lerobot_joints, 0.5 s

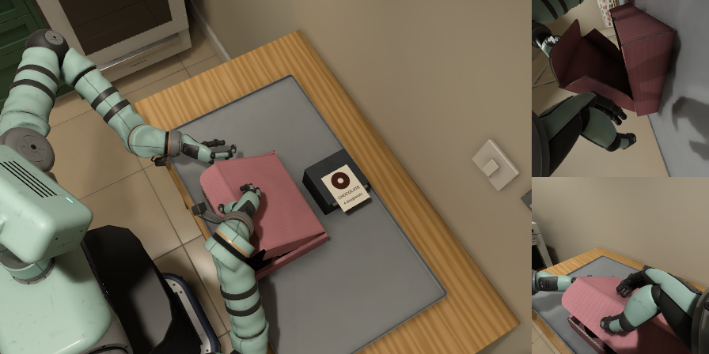R joints 43 18 -26 131 76 -118 110, 403 20 183, -13 59 -80, 99 16 -4, 48, tips 13 9 105, 18 70 105, 4 69 105. L joints 50 77 -79 133 -28 -50 66, 468 186 90, 88 8 -46, -24 93 -29, 26, tips 13 -20 104, 17 -58 105, 4 -58 105. Torso joints 249. Base. Camera 247 -360 1192, 22 35 -91, 87 -50 1
{"right_j1.pos": 43.5, "right_j2.pos": 18.1, "right_j3.pos": -26.5, "right_j4.pos": 130.8, "right_j5.pos": 76.1, "right_j6.pos": -117.8, "right_j7.pos": 109.7, "right_grip.pos": 59, "right_thumb_x.pos": 13.0, "right_thumb_y.pos": 9.1, "right_thumb_z.pos": 104.7, "right_index_x.pos": 18.3, "right_index_y.pos": 70.0, "right_index_z.pos": 104.9, "right_middle_x.pos": 3.7, "right_middle_y.pos": 68.9, "right_middle_z.pos": 105.0, "left_j1.pos": 49.9, "left_j2.pos": 76.7, "left_j3.pos": -79.2, "left_j4.pos": 132.6, "left_j5.pos": -27.5, "left_j6.pos": -50.4, "left_j7.pos": 66.1, "left_grip.pos": 32, "left_thumb_x.pos": 12.8, "left_thumb_y.pos": -20.1, "left_thumb_z.pos": 104.4, "left_index_x.pos": 17.4, "left_index_y.pos": -58.4, "left_index_z.pos": 105.2, "left_middle_x.pos": 3.6, "left_middle_y.pos": -58.4, "left_middle_z.pos": 105.4, "t1.pos": 248.9, "forward.pos": 0.0, "left.pos": 0.0, "turn_left.pos": 0.0}

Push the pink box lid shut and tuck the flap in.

{"right_j1.pos": 43.4, "right_j2.pos": 18.1, "right_j3.pos": -26.5, "right_j4.pos": 130.8, "right_j5.pos": 76.1, "right_j6.pos": -117.7, "right_j7.pos": 109.7, "right_grip.pos": 59, "right_thumb_x.pos": 13.1, "right_thumb_y.pos": 8.5, "right_thumb_z.pos": 104.9, "right_index_x.pos": 18.3, "right_index_y.pos": 70.0, "right_index_z.pos": 104.8, "right_middle_x.pos": 3.9, "right_middle_y.pos": 68.9, "right_middle_z.pos": 106.0, "left_j1.pos": 75.1, "left_j2.pos": 73.2, "left_j3.pos": -87.4, "left_j4.pos": 119.6, "left_j5.pos": 14.0, "left_j6.pos": -35.1, "left_j7.pos": 52.1, "left_grip.pos": 32, "left_thumb_x.pos": 12.7, "left_thumb_y.pos": -20.2, "left_thumb_z.pos": 104.4, "left_index_x.pos": 17.5, "left_index_y.pos": -58.6, "left_index_z.pos": 105.3, "left_middle_x.pos": 3.7, "left_middle_y.pos": -58.1, "left_middle_z.pos": 105.4, "t1.pos": 249.0, "forward.pos": -0.1, "left.pos": -0.1, "turn_left.pos": 0.0}
